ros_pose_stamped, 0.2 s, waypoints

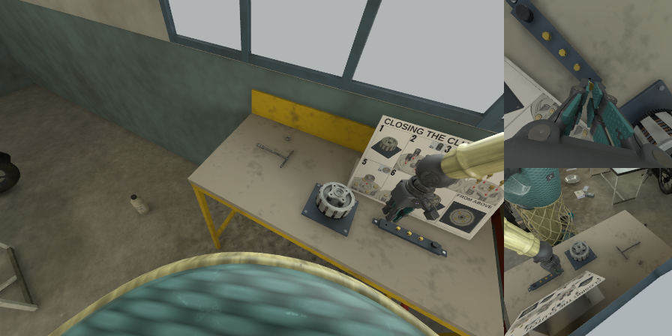R 538 -403 65, 0 0 -100, -14 99 0, 9. Base. Camera 126 11 726, 63 10 -77, 16 -99 0
pose: {position: {x: 0.5380, y: -0.4032, z: 0.0647}, orientation: {x: 0.072, y: -0.997, z: 0.000, w: 0.001}}
gripper: {position: 0.0091}
base: {forward: 0.0000, left: 0.0000, turn_left: 0.000}

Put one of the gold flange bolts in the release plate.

pose: {position: {x: 0.5438, y: -0.3838, z: 0.1070}, orientation: {x: 0.093, y: -0.996, z: 0.002, w: -0.002}}
gripper: {position: 0.0064}
base: {forward: 0.0001, left: 0.0000, turn_left: 0.000}
